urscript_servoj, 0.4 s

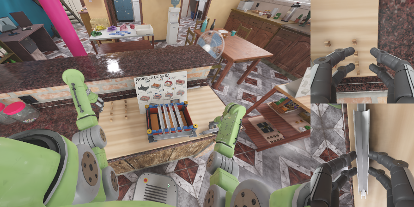R joints 21 1 46 58 132 132 86, 505 -362 952, 0 0 -100, 92 40 0, 18, tips 19 -16 146, 18 18 146, -18 18 146, -18 -16 146. L joints 37 -5 86 36 70 -160 -40, 440 464 1114, 0 0 -100, -29 96 0, 29, tips 19 22 147, 18 -22 147, -18 -22 147, -18 23 146. Torso joints 832. Base. Camera 109 13 1673, 62 11 -78, 17 -99 0
servoj([0.3737, 0.0124, 0.8056, 1.0096, 2.2983, 2.3077, 1.5082]) # right
rq_move(219) # right
set_thumb([0.019, -0.016, 0.146]) # right
set_index([0.018, 0.018, 0.146]) # right
set_middle([-0.018, 0.018, 0.146]) # right
set_ring([-0.018, -0.016, 0.146]) # right
servoj([0.6425, -0.0908, 1.5028, 0.6315, 1.2297, -2.7849, -0.6925]) # left
rq_move(197) # left
set_thumb([0.019, 0.022, 0.147]) # left
set_index([0.018, -0.022, 0.147]) # left
set_middle([-0.018, -0.022, 0.147]) # left
set_ring([-0.018, 0.023, 0.146]) # left
set_torso([0.832])
set_base([0.000, 0.000, 0.0000])

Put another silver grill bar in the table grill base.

servoj([0.3718, 0.0034, 0.8353, 1.0097, 2.2748, 2.3423, 1.4866]) # right
rq_move(249) # right
set_thumb([0.019, 0.010, 0.132]) # right
set_index([0.018, -0.019, 0.124]) # right
set_middle([-0.018, -0.019, 0.124]) # right
set_ring([-0.018, 0.021, 0.124]) # right
servoj([0.6431, -0.0916, 1.5029, 0.6321, 1.2298, -2.7849, -0.6930]) # left
rq_move(198) # left
set_ring([-0.018, 0.022, 0.146]) # left
set_base([0.000, 0.000, -0.0002])
